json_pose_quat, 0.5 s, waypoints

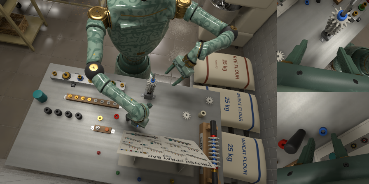R 632 -160 61, 0 -1 -100, 72 69 -1, 38. L 477 65 225, 11 -54 -84, -98 -18 -1, 69. Base. Camera 850 -275 1029, -38 17 -91, 27 96 6
{"right": {"position": [0.632, -0.160, 0.061], "rotation": [0.002, 0.391, 0.920, -0.004], "gripper": 0.038}, "left": {"position": [0.477, 0.065, 0.225], "rotation": [0.179, 0.736, -0.615, 0.221], "gripper": 0.069}, "base": [0.000, 0.000, 0.000]}

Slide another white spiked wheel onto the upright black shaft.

{"right": {"position": [0.632, -0.161, 0.061]}, "left": {"position": [0.544, 0.231, 0.144], "rotation": [0.200, 0.751, -0.565, 0.276]}}
